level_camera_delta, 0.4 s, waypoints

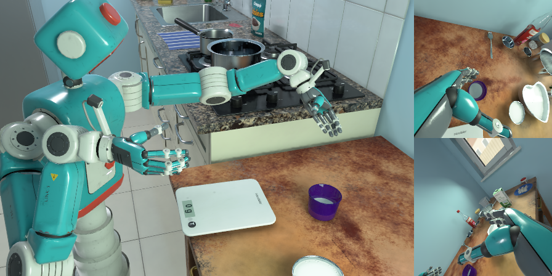R -53 287 471, 89 -7 45, 45 13 -88, 63, tips 10 -8 81, 14 69 82, 3 70 83, -8 70 80, -19 69 68. L 260 388 704, 1 38 -93, -71 -65 -27, 63, tips 10 18 75, 14 -80 75, 3 -81 76, -8 -81 74, -19 -79 60. Camera 616, 0 51 86, 100 1 0

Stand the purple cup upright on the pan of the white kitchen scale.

R500500500500500500500 L513569469547490479500t500500500i500500500m500500500r500500500l500500500
